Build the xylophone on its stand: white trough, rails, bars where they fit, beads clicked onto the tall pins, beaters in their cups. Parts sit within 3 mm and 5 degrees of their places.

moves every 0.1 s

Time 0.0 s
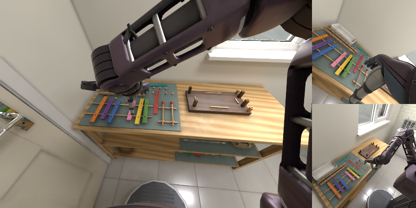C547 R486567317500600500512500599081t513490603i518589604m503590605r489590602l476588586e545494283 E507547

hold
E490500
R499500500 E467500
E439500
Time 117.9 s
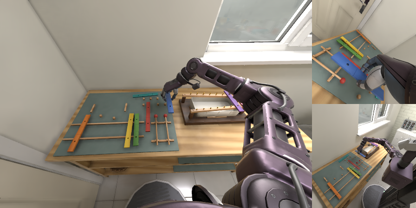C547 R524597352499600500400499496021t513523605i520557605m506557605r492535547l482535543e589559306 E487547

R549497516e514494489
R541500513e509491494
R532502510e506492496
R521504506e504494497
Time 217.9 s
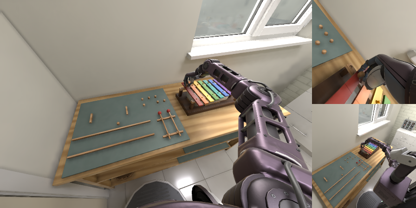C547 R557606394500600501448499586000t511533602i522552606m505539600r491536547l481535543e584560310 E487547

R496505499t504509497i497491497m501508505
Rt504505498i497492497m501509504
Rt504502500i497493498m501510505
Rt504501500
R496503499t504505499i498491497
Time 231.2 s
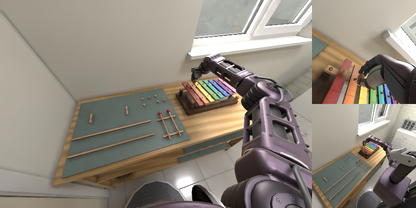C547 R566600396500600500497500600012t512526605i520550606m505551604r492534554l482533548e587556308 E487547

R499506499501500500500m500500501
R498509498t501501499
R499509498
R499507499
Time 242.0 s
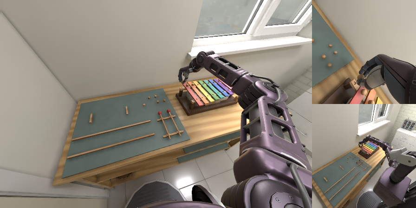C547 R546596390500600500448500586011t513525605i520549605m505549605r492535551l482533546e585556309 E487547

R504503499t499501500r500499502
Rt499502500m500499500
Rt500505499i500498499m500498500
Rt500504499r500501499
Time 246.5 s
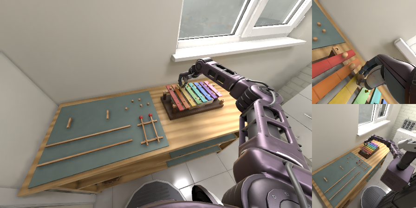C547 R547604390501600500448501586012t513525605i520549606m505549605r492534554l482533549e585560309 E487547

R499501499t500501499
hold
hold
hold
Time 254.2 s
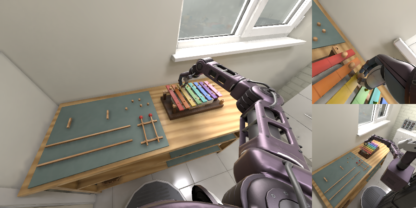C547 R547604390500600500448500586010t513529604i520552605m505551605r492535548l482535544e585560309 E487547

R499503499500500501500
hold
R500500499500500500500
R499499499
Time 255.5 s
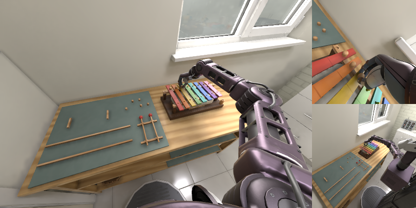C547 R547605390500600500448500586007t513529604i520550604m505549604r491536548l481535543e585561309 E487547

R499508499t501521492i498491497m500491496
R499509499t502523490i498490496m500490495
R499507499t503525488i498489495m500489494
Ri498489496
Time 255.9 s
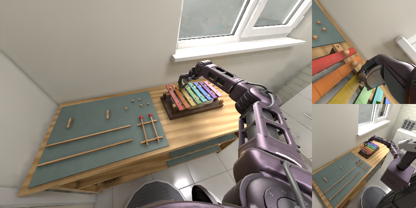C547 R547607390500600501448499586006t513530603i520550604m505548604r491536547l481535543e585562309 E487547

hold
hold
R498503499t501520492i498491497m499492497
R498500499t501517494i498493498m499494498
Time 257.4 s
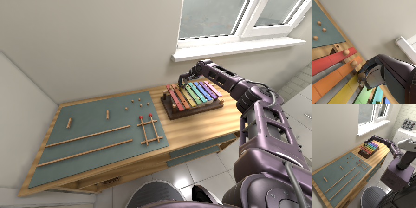C547 R547606390500600500448500586007t513530604i520551605m505549604r491536547l481535543e585560309 E487547

hold
hold
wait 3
R499501499t500504498i499498499m500498499
R499502499t501500500i500499500m500499500
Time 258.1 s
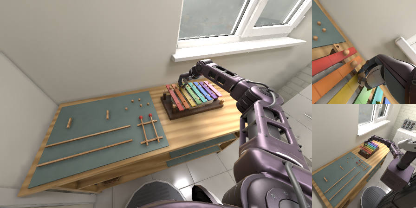C547 R547606390500600500448500586008t513529604i520551605m504549604r491536547l481535543e585560309 E487547

R499502499t500498500i500502500m500502500
Rt500496500i500504500m500505500
R499497499i500505500
R499495499i500502500
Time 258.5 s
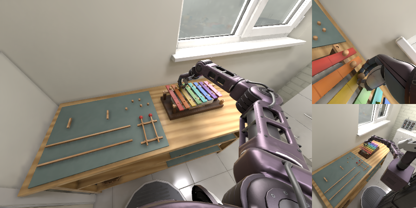C547 R547606390500600500448500586016t513526604i520555605m505553604r491536547l481535543e585561309 E487547

R499495499t500497500m500502500r500500501l500500501
R499497499i500500501r500498505l501498503
Rm501502501r500499504l501498505
Ri500501500l500499502
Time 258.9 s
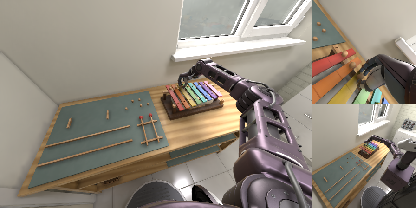C547 R547605390500600500448500586020t513523604i520556606m505555605r491535551l482533547e585560309 E487547

Rr500498503l500500501
Rr500498503l500500501
hold
Rt500504500i500496500m500495500r500501502l501500503
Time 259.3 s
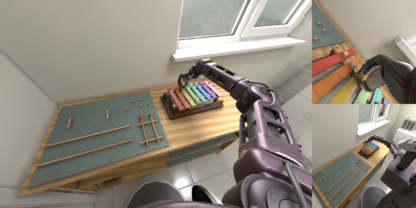C547 R547605390500600500448500586020t513523604i520556605m505556605r491533554l482533548e585560309 E487547

hold
Ri500495500
Rt500501500i500499500
Rt500505499i499498499m500498499r500500499l500500499
Rt501506498i499498499m500497498r500500497l500500498
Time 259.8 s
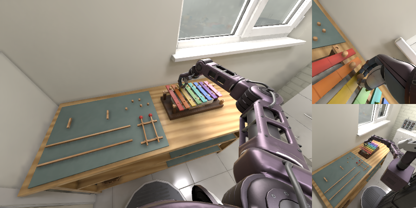C547 R547605390500600500448500586012t513527604i520551605m505551605r492534555l482533549e585560309 E487547

Rt501507498i499497499m500496498
Rm500497499l501500498
Rt500505499r500500498l501500498
Rr500500498
Rr500500498l500500498
Rr500500498l500500498
R499497499
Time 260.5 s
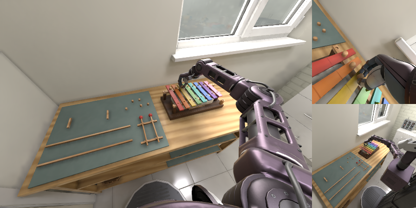C547 R547605390500600500448500586011t513527604i519551605m506550605r492534550l482533545e585560309 E487547

R499494499
R499490499
R499486499
R499487499t501505499i500498500r500501499l500501499
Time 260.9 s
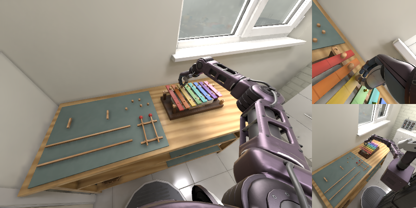C547 R547602390500600500448500586005t513531603i519549604m505548604r492533550l482533545e585559309 E487547

R499490499
R499494499t500496501i501502501m500503501r500500505l500499505
Rt499495502
Rr500500505
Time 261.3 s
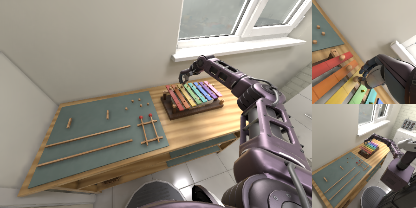C547 R547600390500600500448500586007t513530604i520550605m505550605r492533553l482532548e585558309 E487547

Rr500500502
Rr500500501
Rr500500501l500500501
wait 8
R494495497t500498499i500502500m500502500
R486491495500499500500t500492499i500508500m500508500
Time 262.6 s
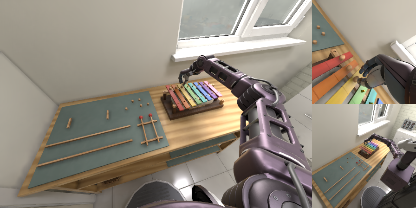C547 R546599390500600500448500586011t512528605i520551605m506551605r492534555l482532550e585558309 E487547

R470492491500497500500t500492500
R456497487500496500500
R447502484500496500500
R444505483500496500500
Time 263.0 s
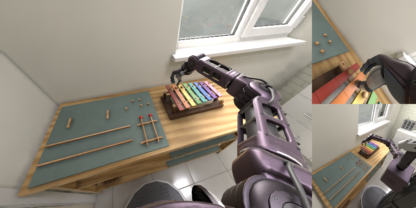C547 R532598386500600500445500583026t512520605i520558605m506558605r492534555l482532550e582558311 E487547

R443508483500495500500e480503511
R442509483500495500500e477501512
R443510483500495500500
R444511483500495500500
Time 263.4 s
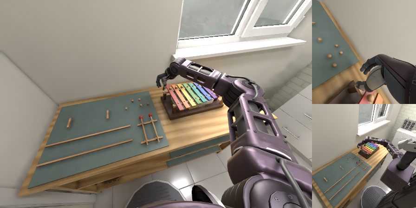C547 R510601380500600500440500580026t512520605i520559605m506558605r492534555l482532550e573558316 E487547

R444512484500495500500
R443513484500495500500
R444514483500496500500
R445515483501496500500
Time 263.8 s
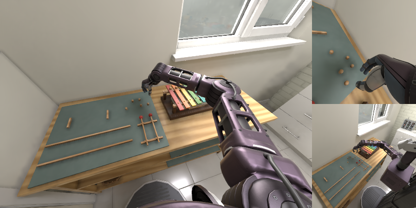C547 R488606373501600500434501576026t512520605i520559605m506558605r492534555l482532550e560562320 E487547

R445516484501496500500e461508505
R445517484500495501500e458507504
R448517485500496501500
R454518486500496500500
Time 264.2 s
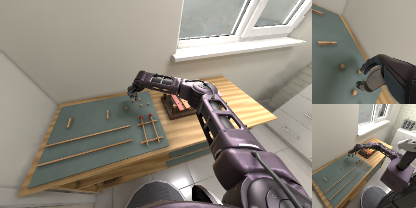C547 R467613368500600500430500572026t512520605i520559605m506558605r492534555l482532550e544565321 E487547

R462517488501497500500
R471516491501498500500
R482512494
R490509496500499500500
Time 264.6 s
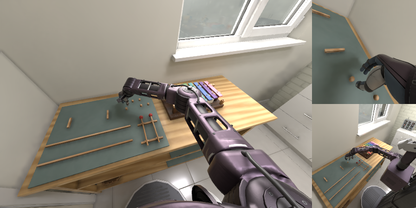C547 R455620364500600500428500569026t512520605i520559605m506558605r492534555l482532550e533569320 E487547

R496505498
hold
hold
hold
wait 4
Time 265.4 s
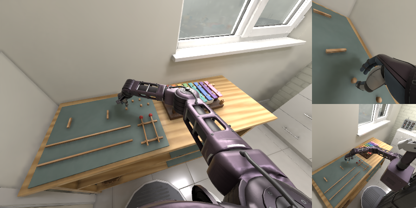C547 R454621364500600500428500569026t512520605i520559605m506558605r492534555l482532550e532570320 E487547

R500506500
R500514500
R500521500
R500522499501500501500
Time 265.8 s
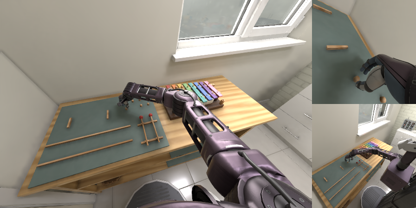C547 R454627364500600500428500569026t512520605i520559605m506558605r492534555l482532550e531572319 E487547

R500518499
R500512499
R499506499
hold
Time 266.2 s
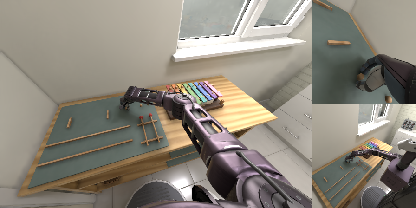C547 R454631364499600501428499569026t512520605i520559605m506558605r492534555l482532550e531576318 E487547

hold
hold
Rt500506500i500495500m500496500
R500500499
Rt500506500i500495500m500496500
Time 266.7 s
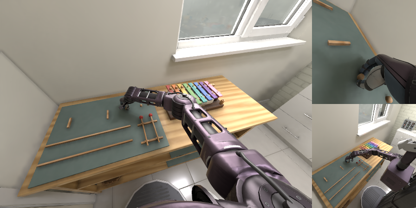C547 R454632364499600501428499569018t512524605i520554605m506555605r492534555l482532550e531576318 E487547

Rt500504500i500496500m500496500
Rt500502499i500499500m500499500
Rt501507498i499497499m500497499r500500498l501501498
Rt500502500i500499500m499500500r499500500l501500500
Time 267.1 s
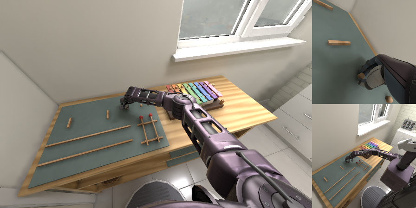C547 R454632364499600501428499569011t513528604i520552605m505552605r492534555l482533549e531576318 E487547

R499499499t501506498i500497499m500498499r500500499l500500499
R499493499t500505499r500500498l500500498
R500485500i499496499m500497499
R507477501r500500498e510484506
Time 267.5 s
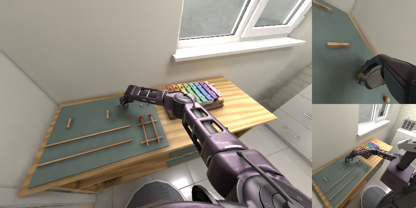C547 R454628364499600501428499569010t512529604i520552605m505552604r492534553l482533548e531575318 E487547

R516472503500501499500t501505499r500500498l501500498
R530470507500502499500m500498500r500500498
R541470510500503500500
R549471513500504500500t501506498i500496499r500501498l500501499
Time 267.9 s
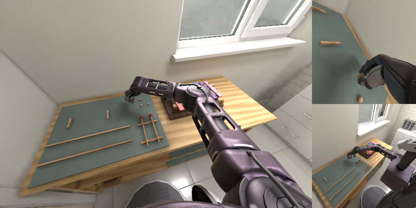C547 R467617368500600501430499571010t513529604i520552605m505552605r492534551l483533546e542568321 E487547

R551474513499504500500t501507498m500497499l500501499
R551476513499504500500l500501499
R552478513500504500500r500501499l500501499e541486495
R553480513500504500500
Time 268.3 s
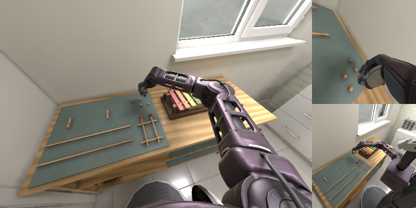C547 R487608373499600501434499575010t513529604i520551605m505551605r492535549l482534545e558563320 E487547

R553480513500504499500
R553482513500503499500
R553482513500503500500
R555484514500504500500
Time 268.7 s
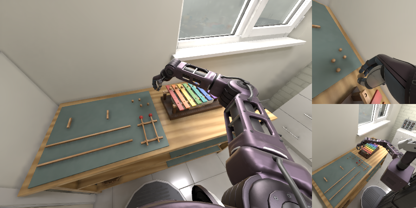C547 R509601379499600501437499578010t513529604i520551605m505551605r492535549l482535544e572559316 E487547

R555484514500504500500
R555486514500504499500e523490489
R554488514500504499500
R554490513500504500500
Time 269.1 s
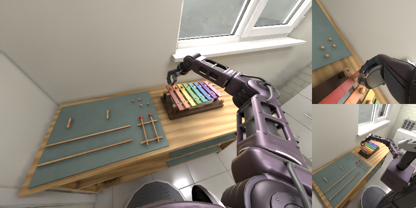C547 R530596385500600501442499581010t513529604i520551605m505551605r492535549l482535544e581556312 E487547

R554492513500504500500
R553496513500505500500
R549500512500504499500
R538506509500503499500
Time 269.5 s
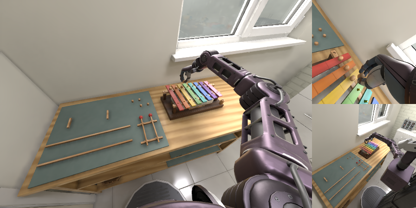C547 R551595390500600500446500584010t513529604i520551605m505551605r492535549l482535544e586556309 E487547

R528511507500502499500
R516512503
R507510501
R502505499
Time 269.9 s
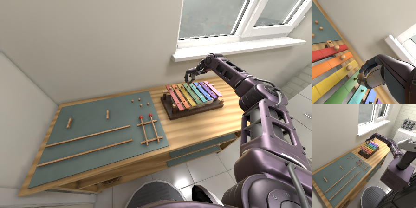C547 R557599392500600500447500585010t513529604i520551605m505551605r492535549l482535544e586558308 E487547

hold
hold
R499499499
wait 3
R499503499
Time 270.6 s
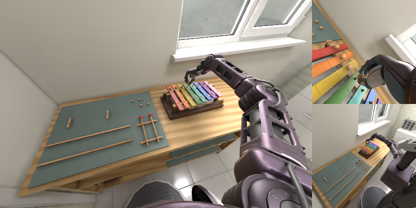C547 R557600392500600500447500585010t513529604i520551605m505551605r492535549l482535544e586559308 E487547

R499507499
R499510499500500501500
R499509499
R499507499
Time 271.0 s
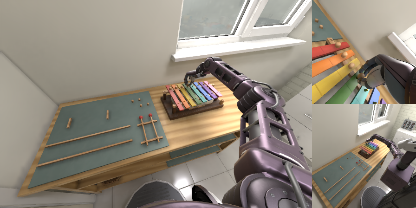C547 R557604392499600500447500585010t513529604i520551605m505551605r492535549l482535544e586560308 E487547

R499505499
hold
hold
hold
R499501499t502509497i499495498m500496498
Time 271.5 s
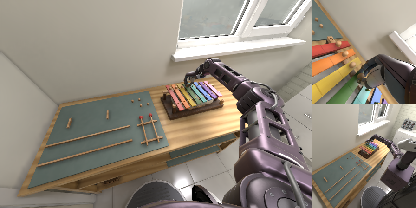C547 R557605392499600500447500585010t513529604i520551605m505551605r492535549l482535544e586561308 E487547

Rt503518493i498490496m500492496
R499501499t504527487i497486494m499488494
R499500499t504527487i497486495r499501499l500500499
R499501499r499501498
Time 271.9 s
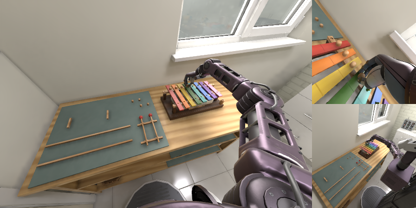C547 R557605392499600500447500585007t513531604i520551605m504550604r491536549l482535544e586561308 E487547

R499503499t502519492i498489496m500493497
R499505499t502518493
R499507499t502519492
R499508500t502521491i499488496m500492497
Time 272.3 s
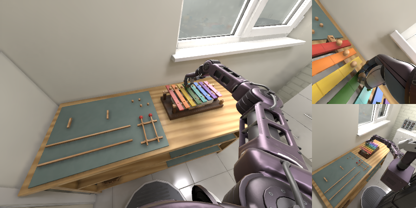C547 R557607392499600501448499585006t514531604i519550605m504549604r491536547l482535543e586562309 E487547

R499508500t502523489i498488495m500491496
R499507500t502525488i498487495m500491496l500500499
Rt501521491i498489496m500493497
Rt501522490m500492497
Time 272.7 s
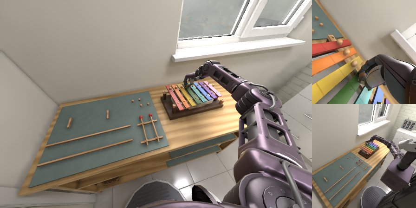C547 R557607392499600501448499585005t514531603i521549605m504549603r491536547l481535543e586562309 E487547

hold
Rm501493497
R499504500t500518493i497492497m501495498
R499501500t500515494i497493497m501496498
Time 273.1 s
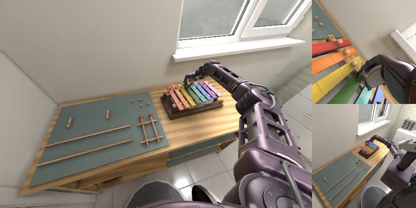C547 R557607392499600501448499585006t513531604i520549605m505549604r491536547l481535542e586562309 E487547

R499499500t500514495i498493498
R499496500t499510497i499495499m500498500
R499496500t499509497
hold
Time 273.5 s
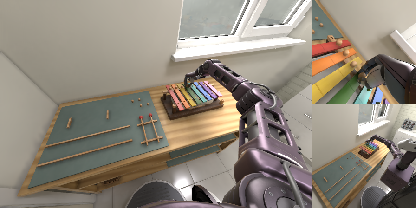C547 R557606392499600500447500585007t512530604i520550605m505550605r491536547l481535542e586562308 E487547

R499498499
Re501495500
hold
Rt501506498i499497498m500498498
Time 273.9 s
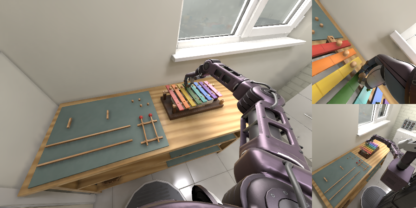C547 R557606392499600500447499585007t512530604i520550605m505551605r491536547l481535542e586560308 E487547

Rt501507498
Rt501506498m500498499
Ri499497499
hold
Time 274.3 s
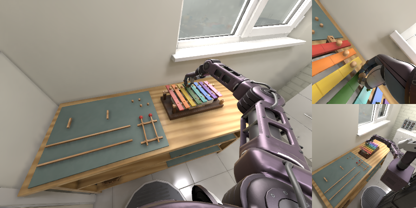C547 R557606392499600500447499585008t512530604i520550605m505551605r491536547l481535542e586560308 E487547

hold
R499501499t500503499i499498499m500499499
R499503499t499500500i500499500m500500499
R499503499t500498500i500502500m500502500
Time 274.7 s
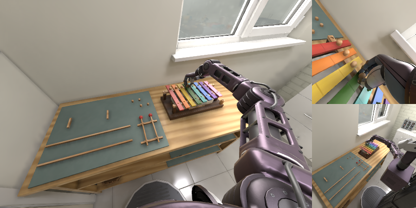C547 R557607392499600500447499585010t512528604i520551605m505551604r491536547l481535542e586561308 E487547

Rt500496500i500504500m500505500
R499497500i500504500
R499493500m500502500
Rt500498500r500500501l500500501
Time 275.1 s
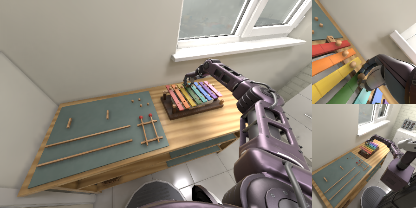C547 R557605392499600500447499585017t512525604i520555605m505555604r491536547l481535542e585561308 E487547

Rt500498500i500501500m500500501r500498503l500499503
Rm500501501r501497504l501499505
R499499499t501498501r500500504l500499503
Ri500501500r500500503
